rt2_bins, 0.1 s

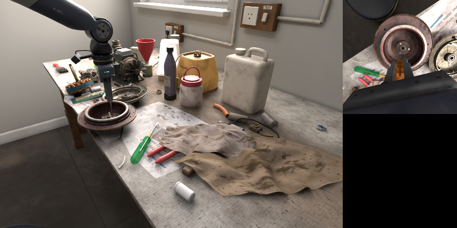R 585 10 130, 0 0 -100, 22 97 0, 19. Base. Camera 356 -702 461, 50 71 -49, 82 -57 0

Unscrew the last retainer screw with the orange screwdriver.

0 128 128 128 128 128 82 254 128 128 128
